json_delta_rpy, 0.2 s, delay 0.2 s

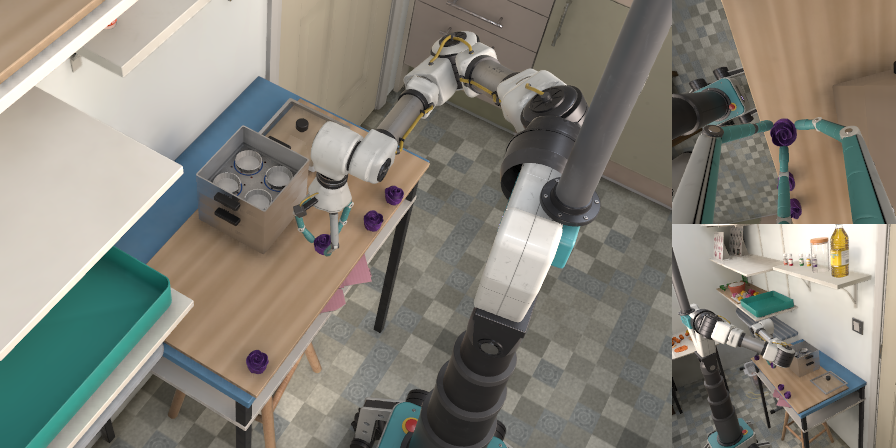R 385 -126 105, 0 0 -100, 59 -80 0, 38, tips 0 -25 199, 22 12 199, -23 13 200. Base. Camera 53 949 1640, 17 -58 -79, -92 -38 8

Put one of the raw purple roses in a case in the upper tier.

{"arm": {"position": {"x": 22.2, "y": -4.1, "z": 35.8}, "rotation": {"roll": 0.1, "pitch": -0.1, "yaw": -0.1}, "grip": 0.13}}
